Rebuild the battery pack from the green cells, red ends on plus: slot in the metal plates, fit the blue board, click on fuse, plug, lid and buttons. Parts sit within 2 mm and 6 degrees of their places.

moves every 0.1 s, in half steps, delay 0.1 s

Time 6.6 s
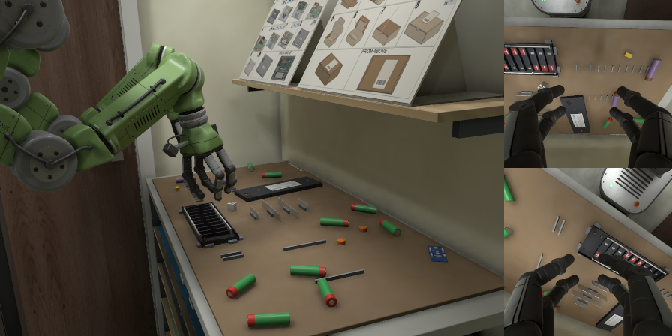C514 R474574485519598506424511565035t518472647i518523647m482523647r482477647e408541440 L453566564524597507469501595078t518551647i518457647m482457647r482543647e381547535

R550538584488426508500t500512496i500481493m500481493r500519493 L507546609495498519500t500491500i500510500m500510500r500490500
R549540583490426510500t500502500i500497500m500497500r500503500 L495544599495500519500t500491500i500505500m500505500r500495500
R547540579492430509500t500500501i500502501m500502501r500498501 L489540584496500517500t500488500i500503500m500503500r500497500
R543536571495438509500 L489534558499500514500t500495499i500509498m500509498r500491498
R536532560498448509500 L492530535501500508500t500479494i500533488m500533488r500467488
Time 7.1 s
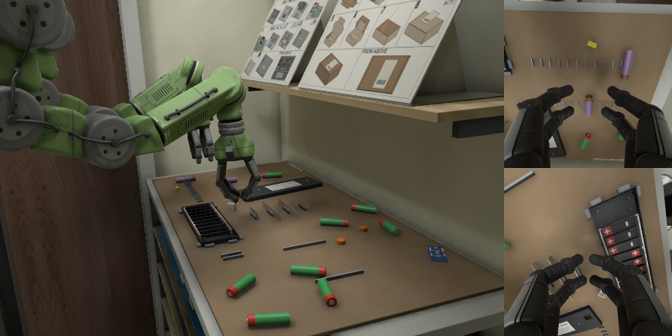C514 R487584507506600501400506504008t518486646i518510645m482510645r482490645e428537458 L457578591506600501469501595050t518536647i518470647m482470647r482530647e396543548

R525526539501464506500 L496518515502500504500t500497500i500499500m500499500r500501500
R514524521502478501500 L496510502
R505518507503490500500 L497502497i500483505m500483505
R502510501
R500504497
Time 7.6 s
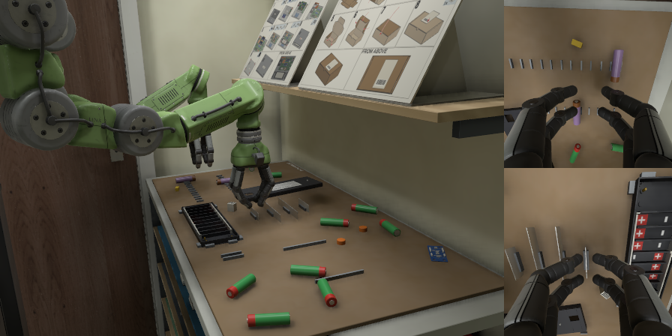C514 R494592519499600500405499469013t518485647i518515647m482515647r482485647e437535467 L455584598500600500469500595037t518528647i518474646m482474646r482526646e398544551

hold
hold
hold
hold
hold
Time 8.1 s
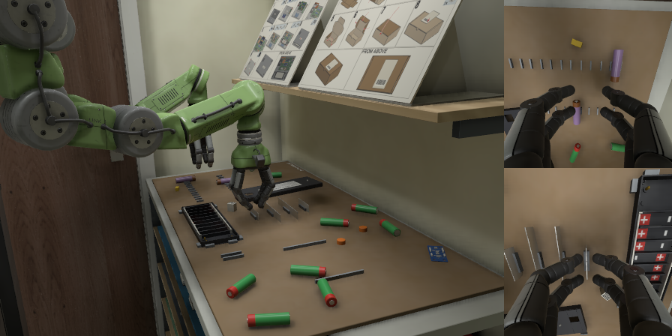C514 R494593519500600501405500469013t518485647i518515647m482515647r482485647e437536467 L455584598500600500469500595040t518528647i518473647m482473647r482528647e398544551

hold
hold
hold
L498496496
R498498496
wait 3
R500508500
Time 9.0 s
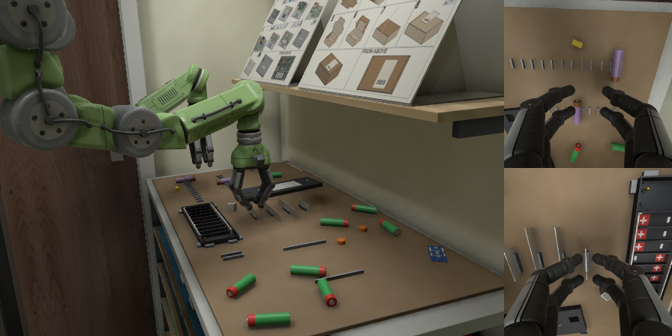C514 R494593519500600501405500469013t518485647i518515647m482515647r482485647e437536467 L455584598500600500469500595040t518528647i518473647m482473647r482528647e398544551

R501516498498498499500t500503500i500497500m500497500r500503500
R501522498t500506500i500495500m500495500r500505500
R503520500i500495500m500495500r500505500
Rt500506500i500495500m500495500r500505500
R500504497t500506500i500495500m500495500r500505500
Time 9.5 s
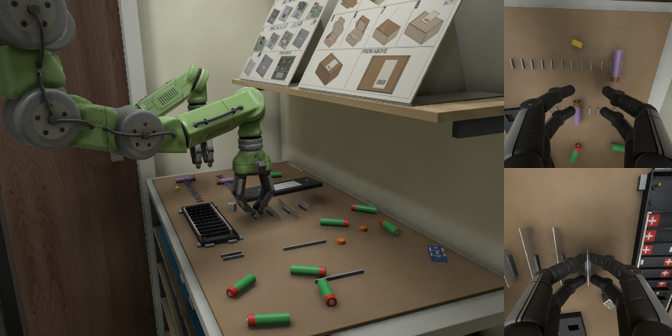C514 R495597519500600500405500469004t518490647i518511647m482511647r482489647e438537467 L455584598500600500469500595040t518528647i518473647m482473647r482528647e398544551

Ri500494500m500494500r500506500
Rt500505497i500492496m500493496r500507496
Rt500509494i500485492m500486492r500514492
Rt500513492i500480488m500481489r500519489
R498498499i500482490r500518491
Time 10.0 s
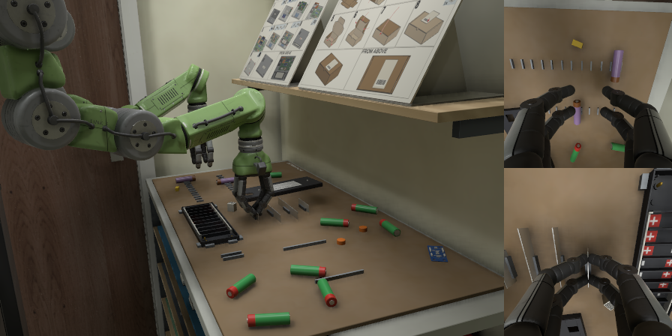C514 R495597519500600500405500469000t518494646i518507646m482506646r482494646e438537467 L455584598500600500469500595040t518528647i518473647m482473647r482528647e398544551

Rm500483491r500517491
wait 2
R500496497
R500494497
R498490499
R497488497
R497484497
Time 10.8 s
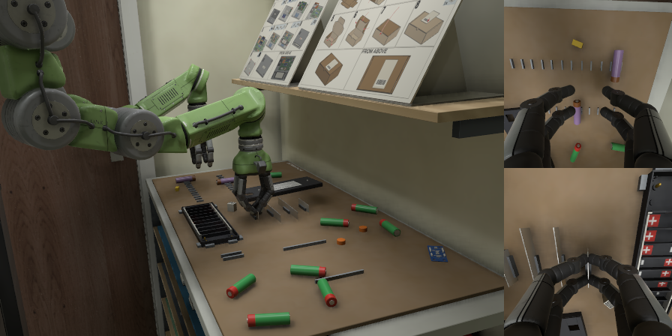C514 R495596519500600500405500469000t518494646i518506646m482506646r482494646e438537467 L455584598500600500469500595040t518528647i518473647m482473647r482528647e398544551

R497482497
R495478496
R489478494
R476480486
R462482474
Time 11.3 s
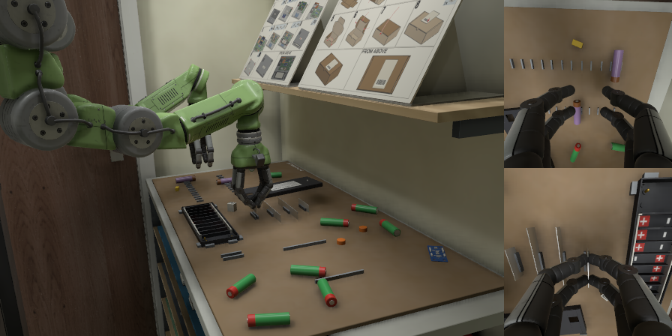C514 R494592519500600500405500469000t518494646i518506646m482506646r482494646e437536467 L455584598500600500469500595040t518528647i518473647m482473647r482528647e398544551

R447488457
R434494444
R426498433
R423500430
R425506437
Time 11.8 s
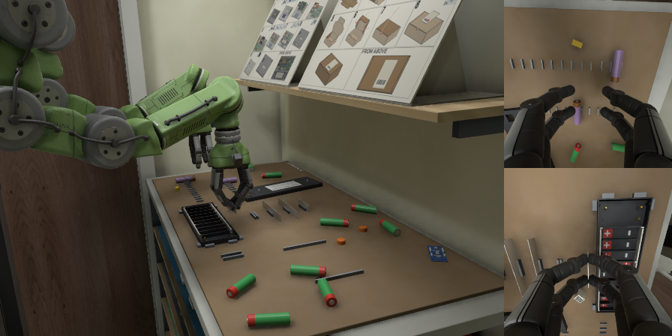C514 R480589508501600500405501469000t518494646i518506646m482506646r482494646e424538455 L455584598500600500469500595040t518528647i518473647m482473647r482528647e398544551

R431512449
R445516466
R461516479
R478512490
R487506494499500502500
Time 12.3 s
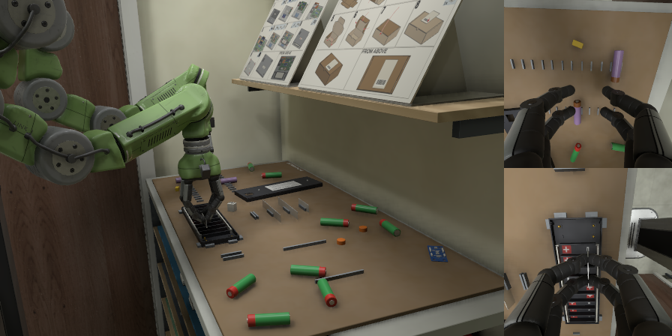C514 R466591497501600500405501469000t518494646i518506646m482506646r482494646e410541443 L455584597500600500469500595040t518528647i518473647m482473647r482528647e398544551

hold
hold
hold
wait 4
R498500499503500500500
R496502499507500501500
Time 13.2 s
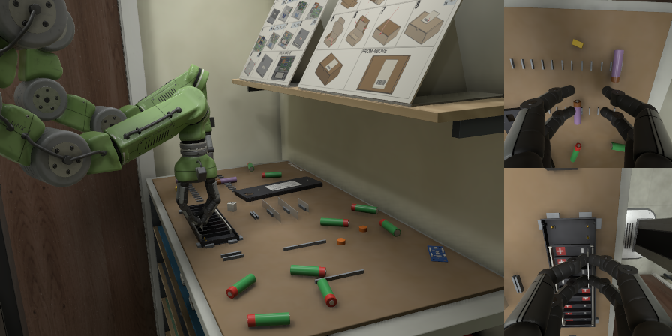C514 R463593496500600500405500469000t518494646i518506646m482506646r482494646e410541442 L455584598500600500469500595040t518528647i518473647m482473647r482528647e398544551

R494502498509500502500
R497502497510500503500
R497502497509500502500
R497504497507500503500
R497504497
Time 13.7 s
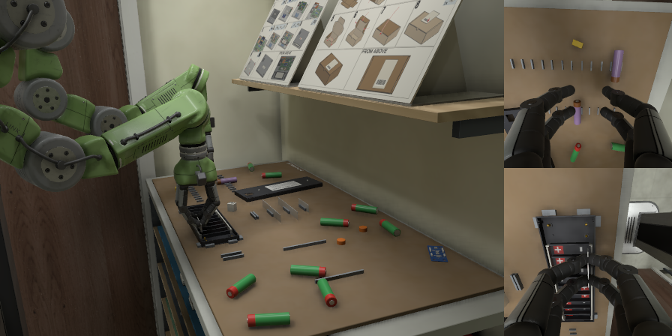C514 R463594496498600507405500469000t518494646i518506646m482506646r482494646e408543440 L455584597500600500469500595040t518528647i518473647m482473647r482528647e398544551

R497504497
R495502493
R495502491
R495502493497500497500
R497502497493500497500
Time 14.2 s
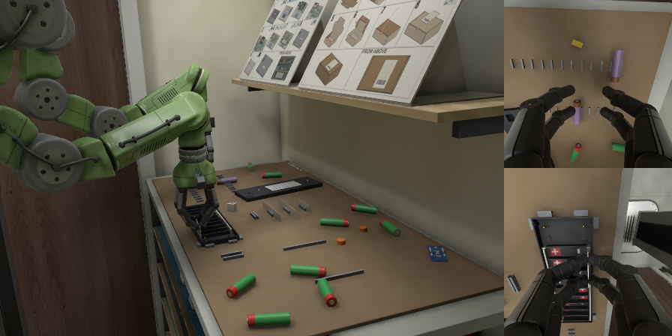C514 R462595495497600508405500469000t518494646i518506646m482506646r482494646e407543439 L455584598500600500469500595040t518528647i518473647m482473647r482528647e398544551

R497502500490500497500
R497504503490500497500
R499504502493500497500
R499504502
R500502500498500499500
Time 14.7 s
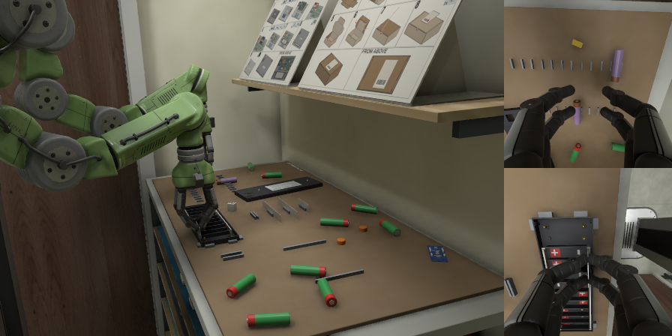C514 R462596496500600501405500469000t518494646i518506646m482506646r482494646e408543440 L455584598500600500469500595040t518528647i518473647m482473647r482528647e398544551

R500500500t500509496i500486493m500487494r500512495
Rt500503499i500495498m500495498r500504498
Rt500499500i500501500m500501500r500499500
Rt500499500i500501500m500501500r500499500
Rt500498500i500501500m500502500r500499500
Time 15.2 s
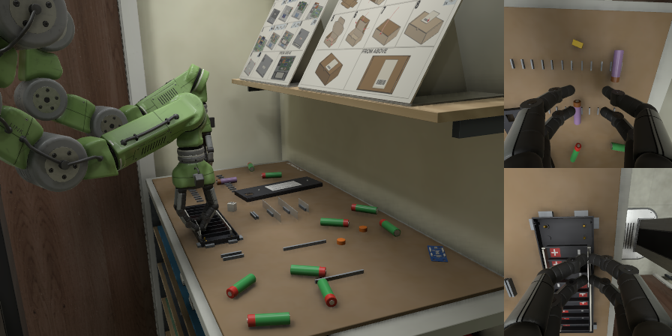C514 R462596496501600500405500469000t518493646i518508646m482508646r482492646e408543441 L455584598500600500469500595040t518528647i518473647m482473647r482528647e398544551

R498500499t500498500i500502500m500502500r500498500
Rt500498499m500502499
Ri500502500m500501500r500498500
Rt500498500i500502500m500502500r500498500
hold
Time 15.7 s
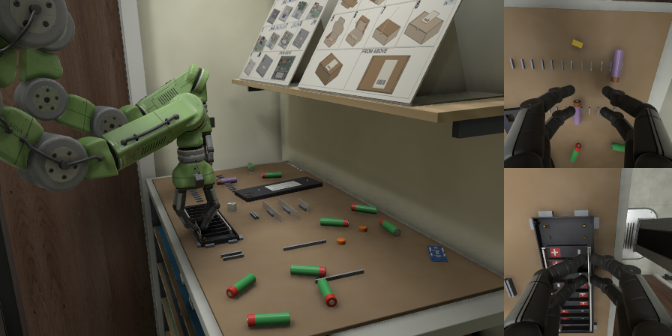C514 R462596496501600500405501469005t518490646i518511646m482510646r482490646e408543441 L455584598500600500469500595040t518528647i518473647m482473647r482528647e398544551

Rt500498501
Rr500499500
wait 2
R498494499
R500488500t500497500i500503500m500503500r500497500
R506478502
R518470509i500503500
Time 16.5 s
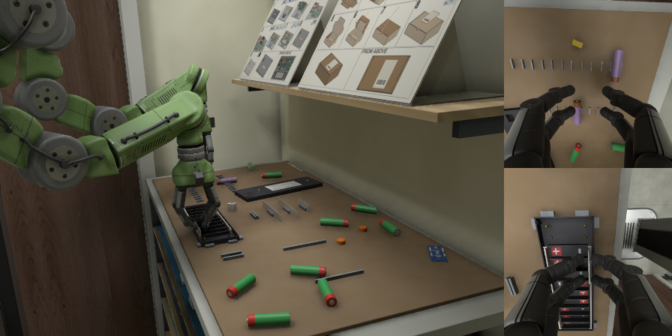C514 R462595496501600500405501468008t518487647i518512646m482512646r482488646e409543441 L455584598500600500469500595040t518528647i518473647m482473647r482528647e398544551

R541472525
R567480541r500499500
R588488553
R600490560500502500500
R605494564
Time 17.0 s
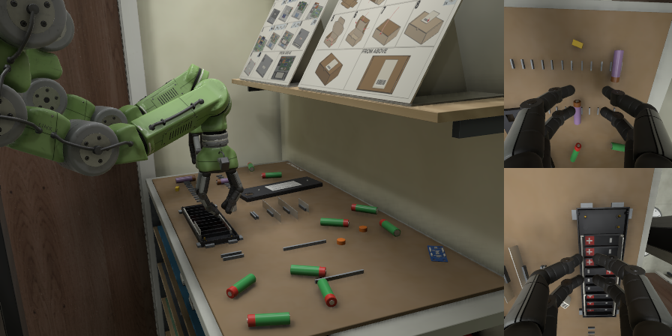C514 R475590504500600500405500469013t518485647i518515647m482514646r482485646e420540452 L455584597500600500469500595040t518528647i518473647m482473647r482528647e398544551

R605498564
R596502557
R581502550
R558508536e553476540
R538512523e534482525
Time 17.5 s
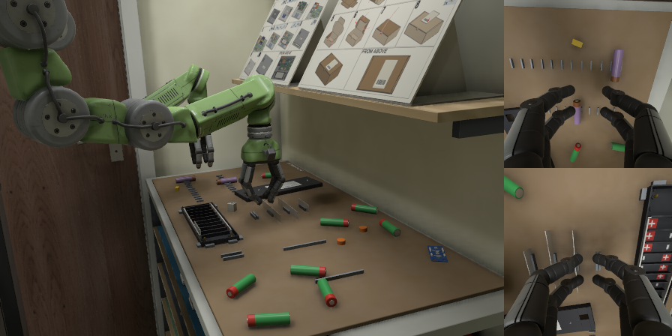C514 R502590521499600499405499469014t518485647i518515647m482514646r482485646e442533470 L455584598500600500469500595040t518528647i518473647m482473647r482528647e398544551

R517514508
R504510501
hold
hold
hold
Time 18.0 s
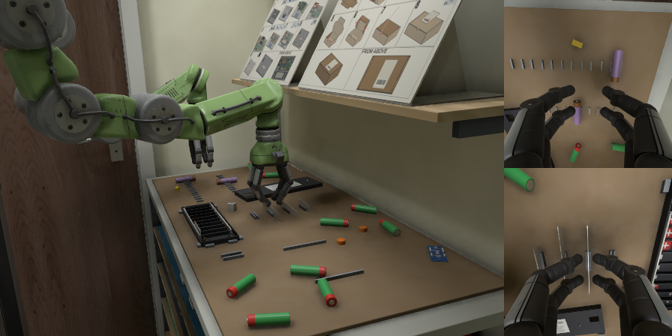C514 R506592523500600500405500469014t518485647i518515647m482514646r482485646e447531473 L455584598500600500469500595040t518528647i518473647m482473647r482528647e398544551

R500500497
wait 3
R497508497
R497518497t500503500i500497500m500498500r500502500
R497522497502500501500t500505500i500495500m500496500r500504500
R500520497t500505500
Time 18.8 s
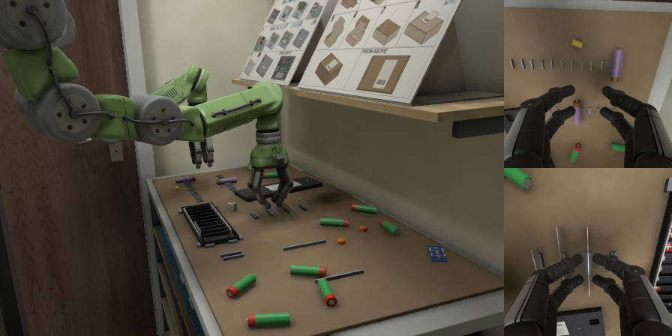C514 R506594523500600500405500469012t518486647i518514647m482514646r482485646e446532473 L455584598500600500469500595040t518528647i518473647m482473647r482528647e398544551

R500512497t500505500i500495500m500496500r500504500
Rt500505500i500495500m500496500r500504500
R498498499t500505500i500495500m500496500r500504500
Rt500501500i500498500m500496500r500504500
Ri500500499m500501500r500505500
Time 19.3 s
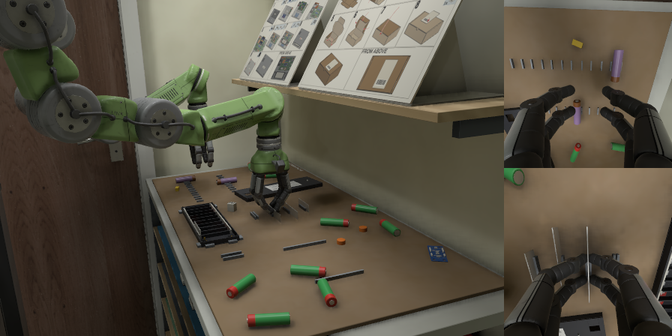C514 R506597523500600500405500469000t518493647i518508647m482509646r482491646e447533473 L455584598500600500469500595040t518528647i518473647m482473647r482528647e398544551

Rt500506497i500492496m500494497r500506497
Rt500512495i500484493m500487494r500512494
Rt500515492i500478489m500480490r500517490
Rt500514493
R500496497m500482491
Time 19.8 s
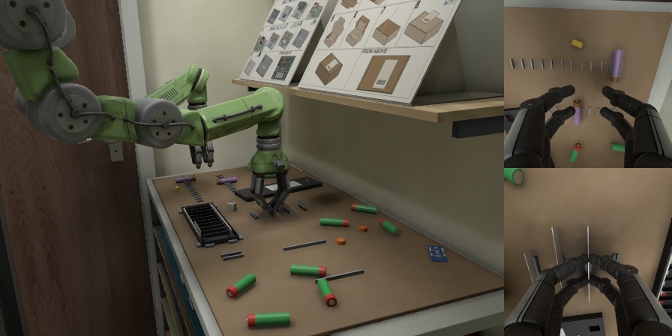C514 R506597523500600500405500469000t518495646i518507647m482507646r482494646e446533473 L455584598500600500469500595040t518528647i518473647m482473647r482528647e398544551

R500494497
R498490499
R498488499
R498484499
R498482496
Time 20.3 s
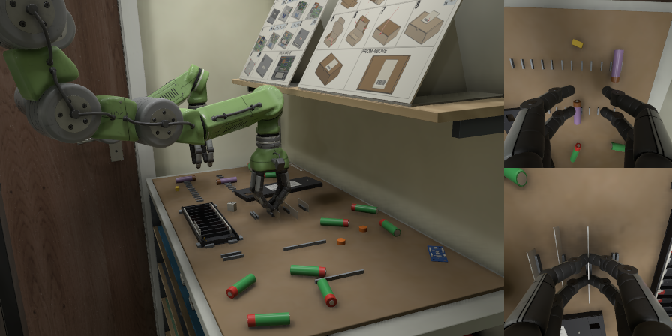C514 R506596523500600500405500469000t518495646i518507646m482507646r482495645e447533473 L455584598500600500469500595040t518528647i518473647m482473647r482528647e398544551

R494480495
R488478496
R474478494
R459480493
R435488494
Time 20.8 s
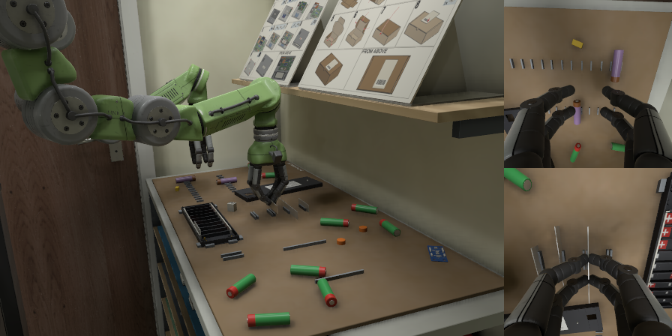C514 R504592523500600501405500469000t518495646i518507646m482507646r482495645e445532472 L455584598500600500469500595040t518528647i518473647m482473647r482528647e398544551

R417494498
R400498499
R389498501499500502500
R385500500
R389500498
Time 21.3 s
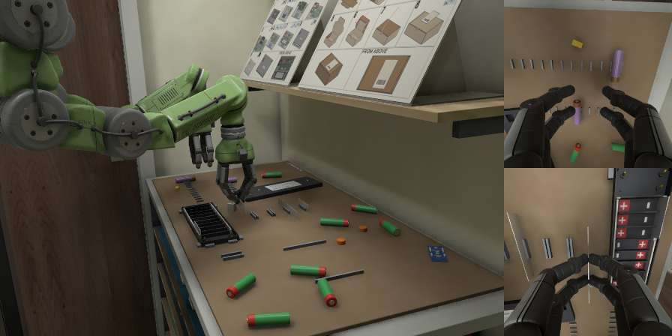C514 R485589522501600501405501469000t518495646i518507646m482507646r482495645e430537465 L455584598500600500469500595040t518528647i518473647m482473647r482528647e398544551

R401506495
R418510493
R439514492
R458514492
R475512493
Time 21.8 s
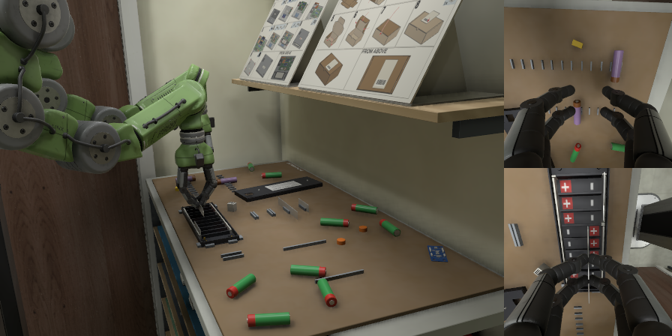C514 R459591521500600500405500469000t518495646i518507646m482507646r482495645e418541457 L455584598500600500469500595040t518528647i518473647m482473647r482528647e398544551

R487506494
R495502496
hold
hold
hold
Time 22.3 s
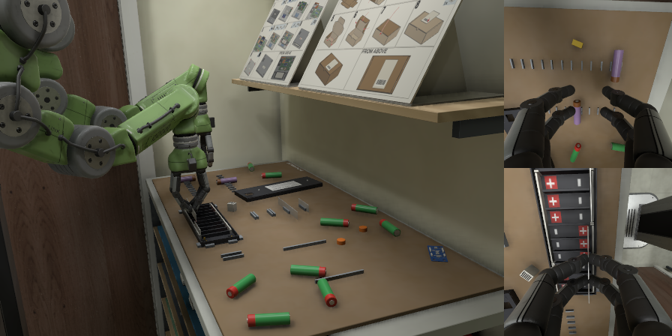C514 R455593521500600500405500469000t518495646i518507646m482507646r482495645e416542455 L455584598500600500469500595040t518528647i518473647m482473647r482528647e398544551

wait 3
R497498497503500500500
R497498497506500502500
R497498495509498502500
R497498495509498502500
R495498496509498502500
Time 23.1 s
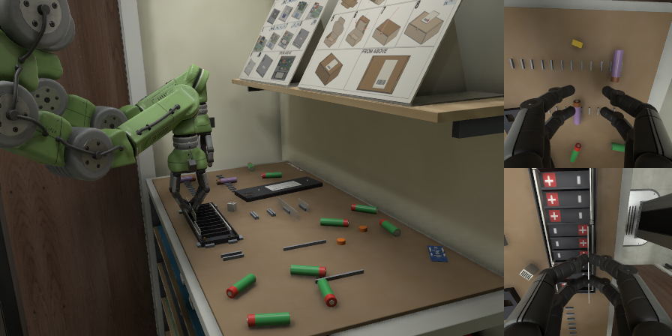C514 R455593520499600504405500469000t518495646i518507646m482507646r482495645e416543454 L455584598500600500469500595040t518528647i518473647m482473647r482528647e398544551

R497500497509500502500
R497502497
R498504496
R495502493
R495502491
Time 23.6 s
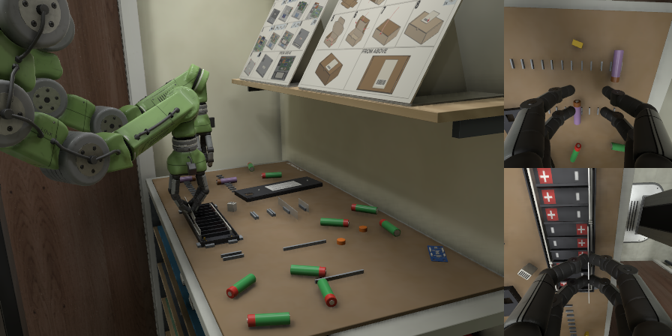C514 R455594520498600509405500468000t518495646i518507646m482507646r482495645e414544451 L455584598500600500469500595040t518528647i518473647m482473647r482528647e398544551

R495502493496500499500r500515492
R497504497491500498500
R497506500490500497500
R497506500490500497500
R500506500493500497500
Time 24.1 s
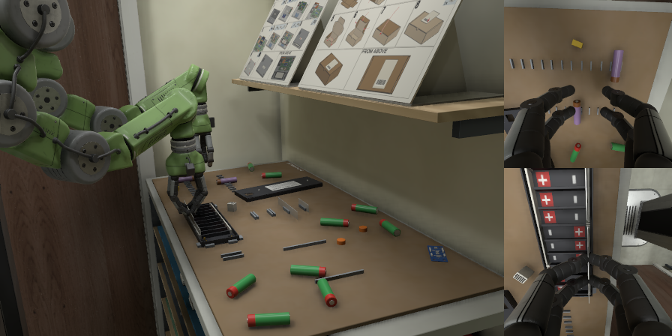C514 R454595519499600504405500468000t518495646i518507646m482507646r482494646e415544452 L455584598500600500469500595040t518528647i518473647m482473647r482528647e398544551

R500506500
R500504500498500499500
Rt500510495i500484492m500486493r500512494
Rt500503498i500494498m500495498r500504498
Rt500499500i500501500m500501500r500499500
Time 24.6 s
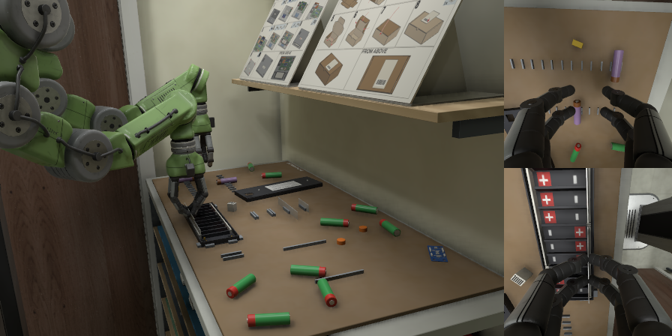C514 R454596520500600500405500468000t518495646i518507646m482507646r482494646e415543454 L455584598500600500469500595040t518528647i518473647m482473647r482528647e398544551

Rt500499500r500499500
Rt500499500i500502500m500502500r500499500
Rt500498500i500502500m500502500r500498500
Rt500497500i500503500m500503500r500497500
Rt500497500
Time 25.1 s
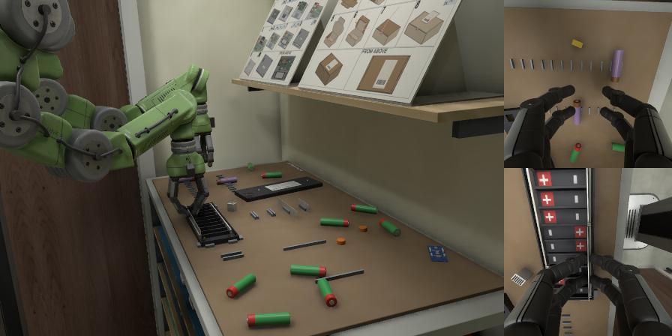C514 R454596520500600500405500468002t518491647i518510647m482509646r482491646e415544454 L455584598500600500469500595040t518528647i518473647m482473647r482528647e398544551

Rt500497500m500501500
hold
Rm500501501
Rr500499501
hold
Rr500499500
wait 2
R498496499
R500490497t500498500i500503500m500502500r500498501
R507480498t500497500m500503500r500497501
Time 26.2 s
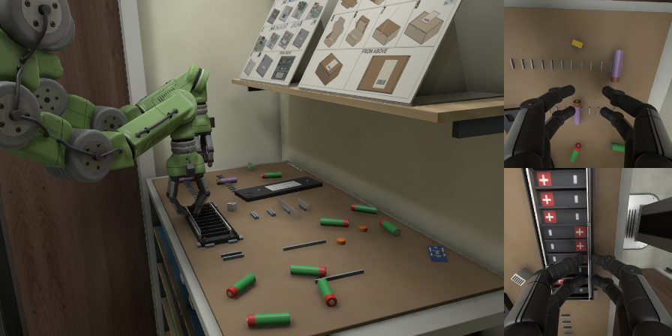C514 R454596520500600500405500468008t518488647i518512647m482512647r482488646e415543454 L455584598500600500469500595040t518528647i518473647m482473647r482528647e398544551

R518472499501500498500r500497500
R544472502501500496500
R570480505501500493500
R596486508502500491500e539486531
R612488508503500490500e548484533
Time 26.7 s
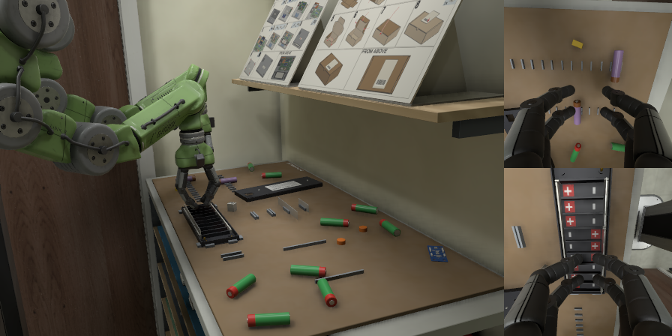C514 R463590521503600501405503468013t518485647i518515647m482515647r482485647e419541457 L455584598500600500469500595040t518528647i518473647m482473647r482528647e398544551

R619492509504500488500e553484533
R623496509506500487500
R622498508506502487500
R616500509504502488500
R605504507504500488500
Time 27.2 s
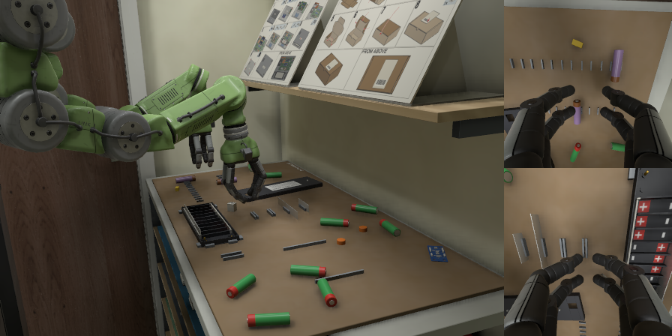C514 R494589524511599504406512469014t518485647i518515647m482515647r482485647e433537466 L455584598500600500469500595040t518528647i518473647m482473647r482528647e398544551

R590506506504500488500
R563510505
R539512503502500494500
R516512500
R504510498
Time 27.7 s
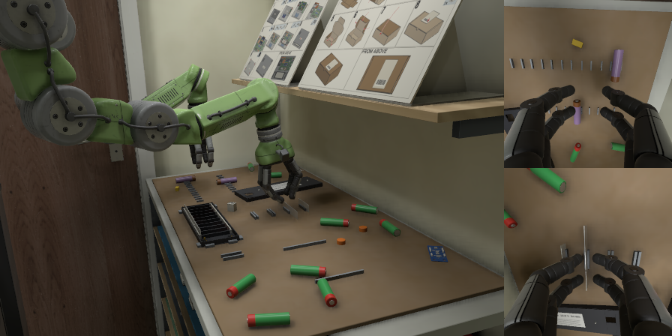C514 R514591526518598506407519469014t518485647i518515647m482515647r482485647e445534472 L455584598500600500469500595040t518528647i518473647m482473647r482528647e398544551

hold
hold
hold
hold
hold
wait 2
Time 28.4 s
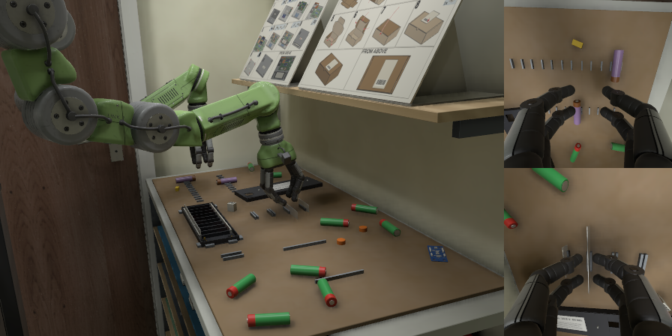C514 R515593526519598506407520469014t518485647i518515647m482515647r482485647e445535472 L455584598500600500469500595040t518528647i518473647m482473647r482528647e398544551

R500508497
R501516498t500503500i500496500m500496500r500503500
R503520500500502500500t500506500i500494500m500494500r500505500
R504518501m500494500r500505500
R500512500t500506500i500494500m500494500r500505500
Rt500506500i500494500m500494500r500505500
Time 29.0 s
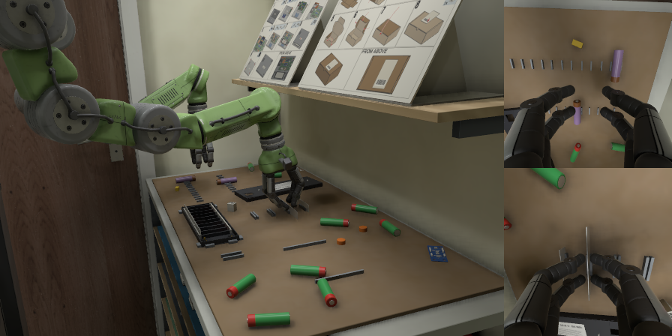C514 R516597526519598506407519470004t518490647i518510647m482510647r482489647e445536472 L455584598500600500469500595040t518528647i518473647m482473647r482528647e398544551

Ri500499499m500498499r500505500
R500500497t500503499i500495498m500495498r500503499
Rt500508496i500487494m500487494r500509495
Rt500512493i500480490m500480490r500515491
R500498497501500498500t500513492i500478488m500478488r500517491
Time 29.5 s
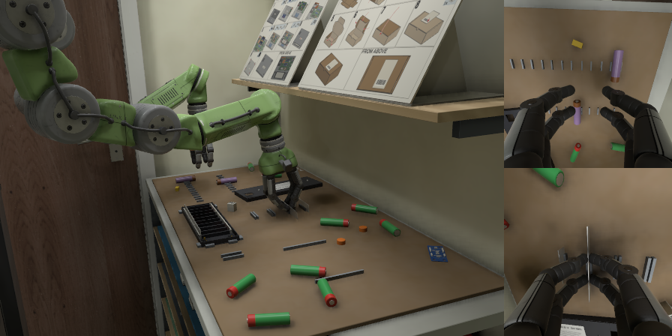C514 R516597526519598506407520470000t518494647i518508647m482508647r482494646e445536472 L455584598500600500469500595040t518528647i518473647m482473647r482528647e398544551

R501498498r500516492
Rt500513493
Ri500479489
R501496498
R501494498
R501490498
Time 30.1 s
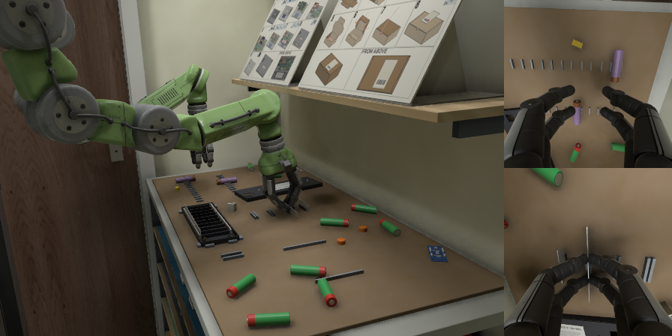C514 R516597526519598506407520470000t518495646i518507647m482507647r482494645e445536472 L455584598500600500469500595040t518528647i518473647m482473647r482528647e398544551

R501484498
R501478498
R500476497
R495478496
R487480494
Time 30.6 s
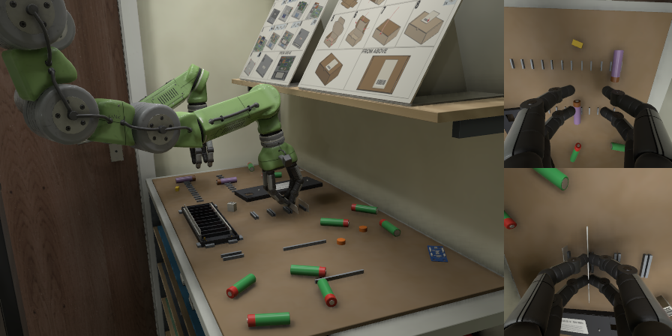C514 R516594526519598506407520470000t518495646i518506646m482506646r482494645e445535472 L455584598500600500469500595040t518528647i518473647m482473647r482528647e398544551

R476482491
R467484486499500502500
R454488481499500504500
R443488475498500509500
R428494468496500512500
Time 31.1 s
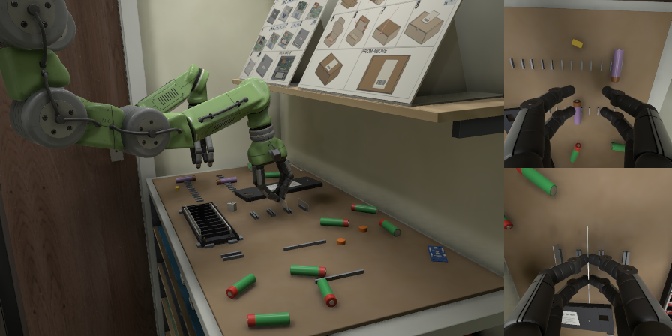C514 R508590523518598506406519470000t518495646i518506646m482506646r482494645e440536469 L455584598500600500469500595040t518528647i518473647m482473647r482528647e398544551

R416496461495500516500
R407498456493500518500
R406498455493500518500
R413504458495500516500
R424510467497500513500
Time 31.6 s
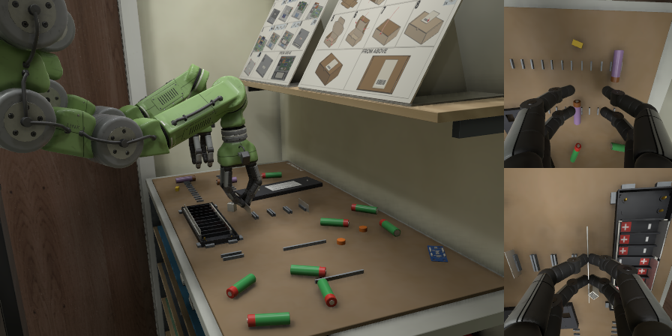C514 R486589513505600502405505470000t518495646i518506646m482506646r482494645e429539460 L455584598500600500469500595040t518528647i518473647m482473647r482528647e398544551

R442514476
R461514484497500503500e478502482
R476512491e488500490
R487508494e495500496
R493504497500500503500e498502499
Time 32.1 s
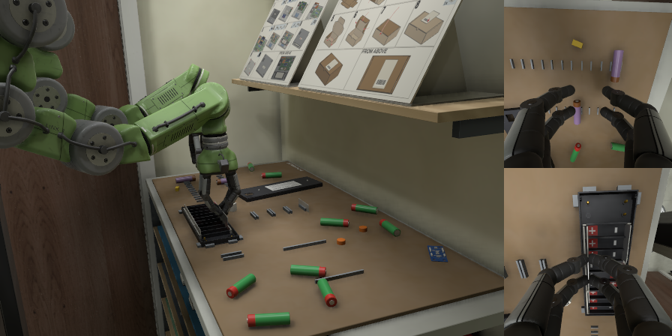C514 R474592509501600500405501470000t518495646i518506646m482506646r482494645e421540454 L455584598500600500469500595040t518528647i518473647m482473647r482528647e398544551

Re502500501
R500498497
hold
hold
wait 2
R500498500503500500500
